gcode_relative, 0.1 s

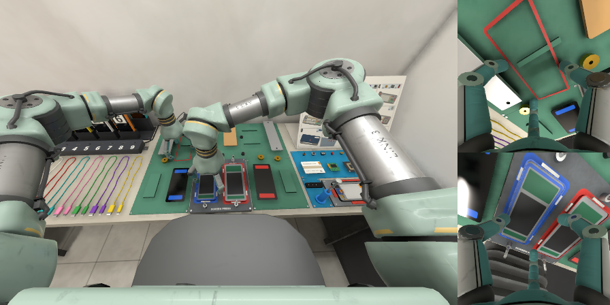R 393 60 52, 0 -1 -100, 4 -100 1, 88, tips 0 -52 147, 45 26 146, -45 26 147. L 574 217 17, 0 -7 -100, 2 -100 7, 94, tips 0 55 146, 48 -27 146, -47 -28 146. Base. Head 0 48. Camera 105 1 517, 67 0 -75, 0 -100 0

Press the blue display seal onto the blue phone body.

T1 G91 G1 X0.0 Y0.1 Z0.7 A0.0 B0.0 C0.0 S88.5
T2 G91 G1 X0.0 Y0.0 Z0.0 A0.0 B0.0 C0.0 S94.0
